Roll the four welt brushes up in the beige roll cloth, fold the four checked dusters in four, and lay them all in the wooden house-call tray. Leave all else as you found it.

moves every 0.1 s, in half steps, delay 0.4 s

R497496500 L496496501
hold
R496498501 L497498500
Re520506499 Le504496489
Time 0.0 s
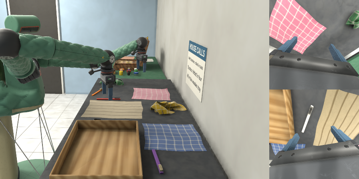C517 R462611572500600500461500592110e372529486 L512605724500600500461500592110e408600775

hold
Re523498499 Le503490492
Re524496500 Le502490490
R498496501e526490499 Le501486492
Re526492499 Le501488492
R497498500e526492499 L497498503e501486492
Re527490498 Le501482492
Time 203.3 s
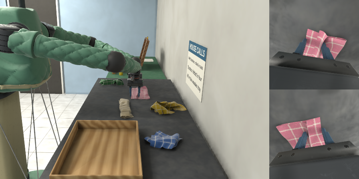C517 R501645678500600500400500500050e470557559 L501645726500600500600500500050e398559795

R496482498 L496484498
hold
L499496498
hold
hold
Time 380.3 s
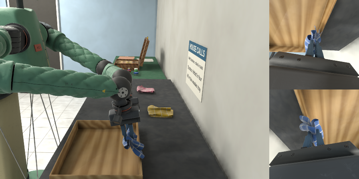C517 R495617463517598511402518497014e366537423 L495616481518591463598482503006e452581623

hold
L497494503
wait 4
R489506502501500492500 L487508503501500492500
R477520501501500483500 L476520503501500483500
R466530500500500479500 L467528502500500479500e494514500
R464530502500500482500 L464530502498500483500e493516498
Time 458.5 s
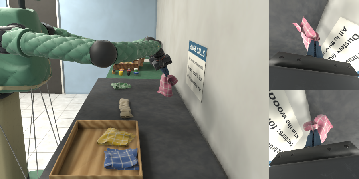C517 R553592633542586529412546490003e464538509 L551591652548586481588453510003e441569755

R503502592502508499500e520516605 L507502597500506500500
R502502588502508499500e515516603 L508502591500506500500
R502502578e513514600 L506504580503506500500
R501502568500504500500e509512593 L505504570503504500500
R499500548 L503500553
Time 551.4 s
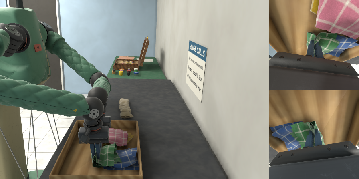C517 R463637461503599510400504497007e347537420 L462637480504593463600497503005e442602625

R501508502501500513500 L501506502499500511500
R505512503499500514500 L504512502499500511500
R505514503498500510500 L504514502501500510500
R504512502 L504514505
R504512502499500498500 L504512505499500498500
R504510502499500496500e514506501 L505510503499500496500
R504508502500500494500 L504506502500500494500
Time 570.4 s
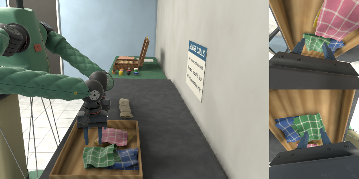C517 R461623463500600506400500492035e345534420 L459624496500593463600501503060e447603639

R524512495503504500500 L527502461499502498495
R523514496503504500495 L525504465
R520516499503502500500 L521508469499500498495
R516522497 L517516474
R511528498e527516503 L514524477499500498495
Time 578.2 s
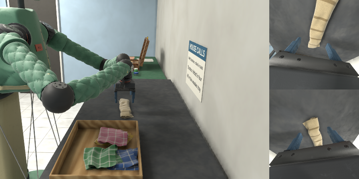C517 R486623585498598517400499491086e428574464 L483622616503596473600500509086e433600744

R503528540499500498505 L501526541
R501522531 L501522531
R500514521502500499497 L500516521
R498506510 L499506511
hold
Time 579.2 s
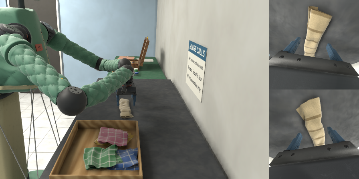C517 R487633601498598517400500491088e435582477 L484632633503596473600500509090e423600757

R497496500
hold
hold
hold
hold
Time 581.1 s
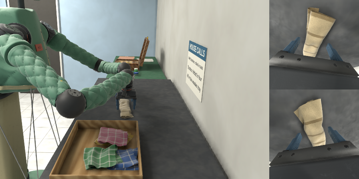C517 R487641600498598517401499489086e434585477 L483641632503596472599500510085e420603757

R498506501 L500506500
R500502500499500498503 L499500498502498499503
R497500500
R497498500500500500496 L497496500500500500500
hold
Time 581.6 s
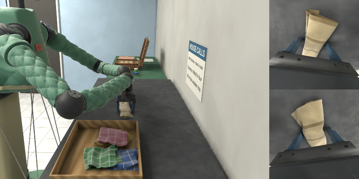C517 R487645600498598517401500489085e433586477 L483645632503596472599500510085e419605757

L498498501500500500496
hold
L499498498
hold
hold
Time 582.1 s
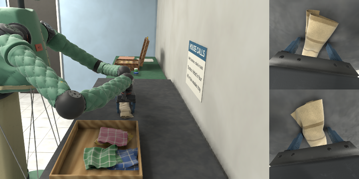C517 R487645600498599517401500489084e433586477 L483645632503596472599500511088e419605757

hold
R497496500500500500497 L497496500500500500497
hold
R499496498500500500497 L498498501500500500497
L498498501
R500498500500500500497 L497498500500500500497
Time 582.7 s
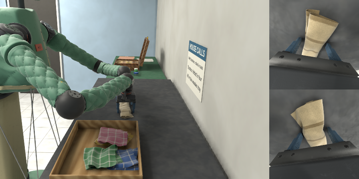C517 R487645600498599517401500489084e433586477 L483645632503596472599500511081e419605756

R498498501
R497498500500500500497 L499496498500500500497
hold
R497496500500500500497 L498498501500500500497
L497498500
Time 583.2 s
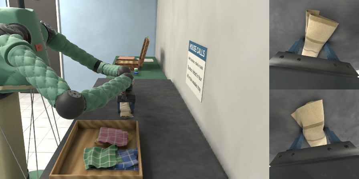C517 R487645600498599517401499489075e434586477 L483645632503596472599500511075e419605756

R498498501500500500497 L497498500500500500497
hold
R497498500499500498497 L498498501500500500497
hold
R499496498502500499497 L499496498500500500497
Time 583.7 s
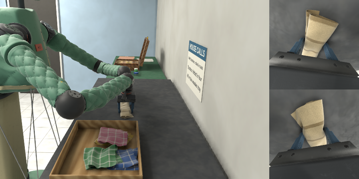C517 R487645600497599517401499489066e434586477 L483645632503596472599500511066e419605756

hold
R499498498500500500497 L499496498502500499497
hold
hold
hold
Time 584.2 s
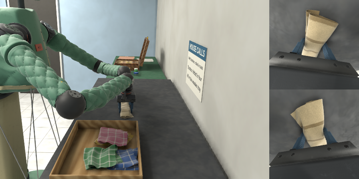C517 R487645600498598517401500489060e433586477 L483645632502596472599501511060e419605756

R498496501500500500497 L497498500499500498497
hold
R497498500500500500497 L497498500500500500497
R497498500
hold
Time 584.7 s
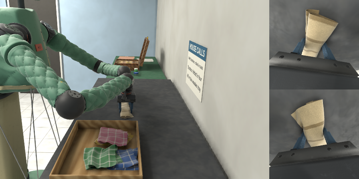C517 R487645600498599517401500489054e433586477 L484645632503596473599500511054e419605756

hold
R497498500500500500497 L498496501500500500497
hold
R499496498500500500497 L497498500500500500497
L499498498
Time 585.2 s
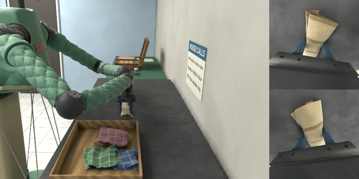C517 R487645600498599517401500489051e434586477 L483645632503596473599500511052e419605756

R498496501500500500497 L499498498500500500497
R498498501
hold
R497498500500500500497 L497496500500500500497
hold
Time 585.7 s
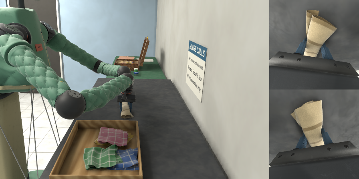C517 R487645600498599517401499489043e434586477 L484645632503596473599500511045e419605756

R497498500502500499497 L498496501499500498497
hold
hold
hold
L499498498500500500497
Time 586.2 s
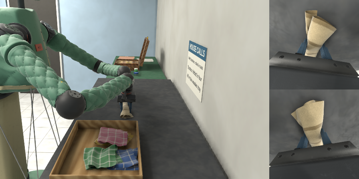C517 R487645600498599517401499489040e433586477 L483645632503596472599500511040e419605756

hold
hold
hold
hold
hold
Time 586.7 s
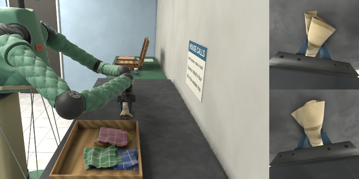C517 R487645600498598518401500489040e433586477 L483645632503596472599500511038e419605756

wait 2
R497490500 L497492500
R497482500 L497484500
R499474498 L498474501
R499470498499500498497 L498470501500500500497
R497466500 L497466500
R497464500500500500497 L496466498
R497462500 L497462497500500500497
R496460495500500500497 L496460495
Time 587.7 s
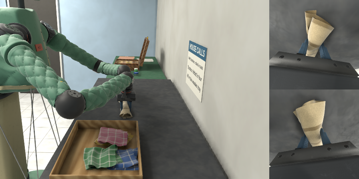C517 R487642600498598517401500489038e434585477 L484642632503596472599500511037e420603757

R492456491 L493456492e522482492
R490452488 L490450488500502500500
R488448486 L488448486
R487452485 L487450485
R487454485 L488454484
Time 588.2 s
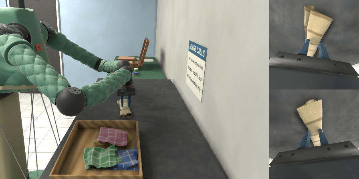C517 R486633600498599517401500489030e435581475 L483633632503596472599500511032e423600757

R488458486500500500505 L490460485
R491466489 L491468489
R491476492 L492476494
R495486497 L495486497
R497494500498502501497
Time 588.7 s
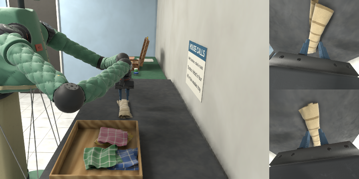C517 R484621596499599517401500489030e434576471 L481621628503596472599500510032e428596754

hold
R498498501500500500500
hold
hold
hold
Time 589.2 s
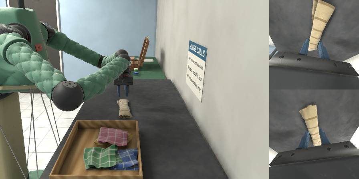C517 R483617595498599517400500490032e434575470 L480617627503596472599500510032e429596754

hold
hold
hold
hold
hold
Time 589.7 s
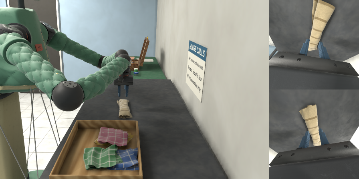C517 R483617595498599517401500490032e434575470 L480617627503596472599500510032e429596754

hold
hold
hold
hold
hold
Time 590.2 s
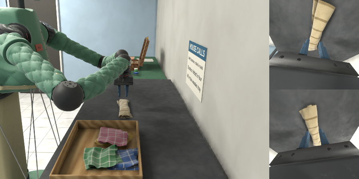C517 R483617595498599517401500490032e434575470 L480617627503596472599500510032e429596754

hold
hold
hold
hold
hold
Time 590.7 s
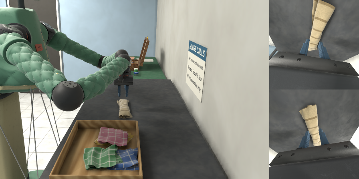C517 R483617595498599517401500490032e434575470 L480617627503596472599500510032e429596754

hold
hold
R498502501500500500513 L498502501502502499513
R500508506500500500525 L500508503502502499525
R501516507e506506510 L501514507
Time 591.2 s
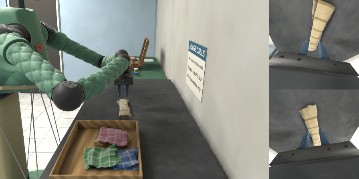C517 R483617595498599517401500490032e434575470 L480617627503596472599500510032e429596754

R502520509500502500523 L502520509500500500521
R502522509 L502524509
R501524510502500499513 L502526509500500500513
R502526509 L502524509
R504526507 L502526506
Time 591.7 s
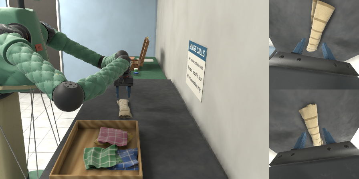C517 R483620595498599517401500490067e434575471 L480619628503596473600500509066e428596754

R502528506 L502528506
R500532506 L502532506
R500536506 L501534504
R501536504 L501536504
R503532503 L500534503
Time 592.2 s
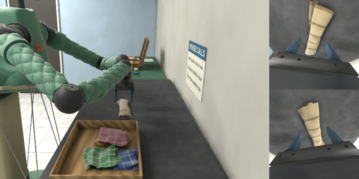C517 R485627598499598518400500490082e434579473 L481627629503596473600500509082e425599755

R500530503 L498532501
R498530501 L498530501
R497526500 L498526501
R497524500 L498524501
R497524500 L497522500
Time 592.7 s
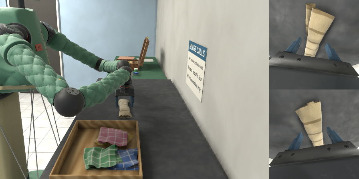C517 R485637599498598518400500490082e433584475 L482636630503596473600500509082e422602756

R499520498 L497518500
R500512500 L497512500
R498504501
hold
hold
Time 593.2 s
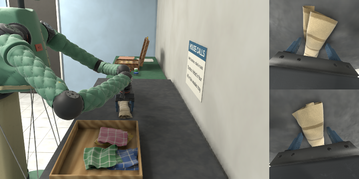C517 R485644599498598518400500490082e432587475 L482644631503596473600500509082e420604756

hold
hold
R497496500500500500497 L500498500500500500497
R497496500500500500496 L500498500500500500496
R500496500500500500508 L497498500500500500508
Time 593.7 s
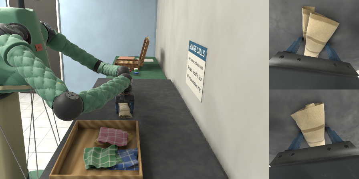C517 R485645599499598518400500490082e432587475 L482645631503596473600500509082e420605756

R500498500500500500497 L497498500500500500497
hold
hold
R497496500500500500497 L497496500500500500497
hold
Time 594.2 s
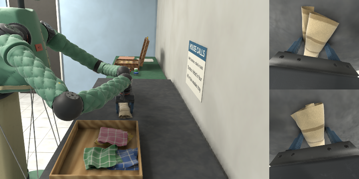C517 R485645599498598518400500490078e432587475 L482645631503596473600500509080e420605756

R497498500500500500497 L497496500500500500497
hold
R498498501500500500497 L498498501502500499497
hold
R497496500500500500497 L499498498500500500497
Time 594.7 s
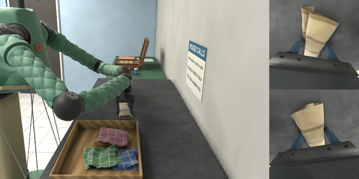C517 R485645599498598518400500490069e432587475 L482645631502596473600500509069e420605756

hold
R497498500499500498497 L497498500500500500497
hold
R498496501500500500497 L498496501500500500497
hold
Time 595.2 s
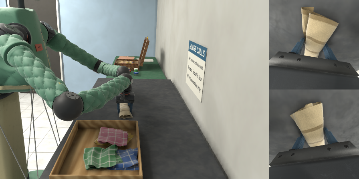C517 R485645599498598518400500490063e432587475 L482645631503596473600500509064e420605755

R500498500500500500497 L498498501500500500497
R499498498 L497498500
R497498500500500500497 L497498500500500500497
hold
R497498500500500500497 L499498498500500500497
